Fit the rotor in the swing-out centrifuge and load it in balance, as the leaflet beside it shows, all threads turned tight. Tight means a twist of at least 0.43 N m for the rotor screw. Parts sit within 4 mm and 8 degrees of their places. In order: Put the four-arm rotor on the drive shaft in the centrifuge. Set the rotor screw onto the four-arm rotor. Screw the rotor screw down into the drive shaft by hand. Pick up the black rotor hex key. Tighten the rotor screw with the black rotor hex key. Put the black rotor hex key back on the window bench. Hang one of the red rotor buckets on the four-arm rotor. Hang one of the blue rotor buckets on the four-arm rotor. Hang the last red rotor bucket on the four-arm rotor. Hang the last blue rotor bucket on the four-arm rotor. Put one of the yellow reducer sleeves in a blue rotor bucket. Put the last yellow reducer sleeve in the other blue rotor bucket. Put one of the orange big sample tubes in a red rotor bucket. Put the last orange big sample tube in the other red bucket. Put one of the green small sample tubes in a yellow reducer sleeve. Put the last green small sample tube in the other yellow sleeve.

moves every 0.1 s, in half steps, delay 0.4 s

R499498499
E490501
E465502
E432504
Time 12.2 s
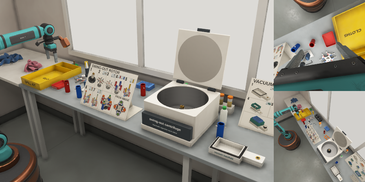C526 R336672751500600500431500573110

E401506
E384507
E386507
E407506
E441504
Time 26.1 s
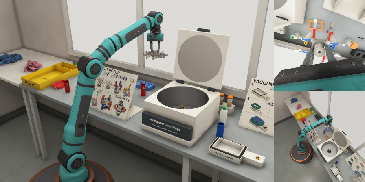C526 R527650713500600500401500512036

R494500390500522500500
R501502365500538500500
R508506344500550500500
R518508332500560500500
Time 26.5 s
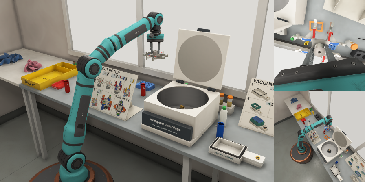C526 R526651708500600500401500514036

R525508325499566498500
R537508325499572498500
R546510327499574498500
R558512329500578500500
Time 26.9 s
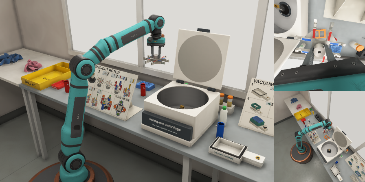C526 R528653686499600500407499536036

R568512333497580500500
R578514339497582500500
R588518344498584499500
R599524354498586499500
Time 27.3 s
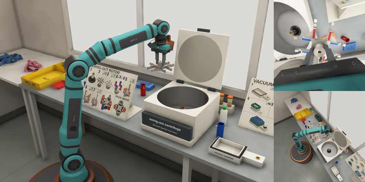C526 R534655659500600501428499569036

R609530362498588499500
R612542377498586499500
R610552393498584500500
R594566419498572500500
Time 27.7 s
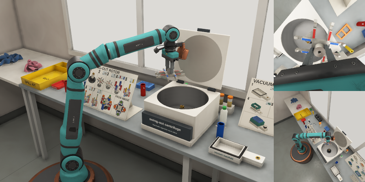C526 R546658638500600501460499591036

R574572443500558500500
R547570467500538500500
R524558486
R509538494
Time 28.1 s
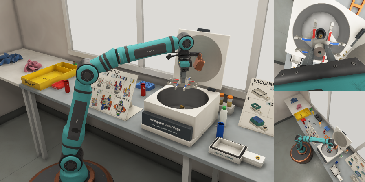C526 R563665619500600500505500600036

hold
hold
hold
hold
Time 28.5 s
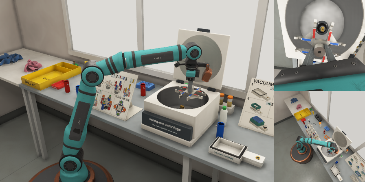C526 R571677613500600500525500597036

hold
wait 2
R496494501
R495492503
hold
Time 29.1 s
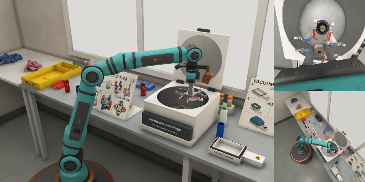C526 R571678613500600500526500597036

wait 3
R495506503
R489520507
R479534516499502498500
R470540527
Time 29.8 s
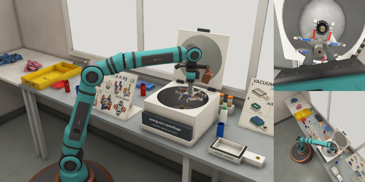C526 R571678613500600500526500597036

R460544536
R455546541
R455550541
R460552536
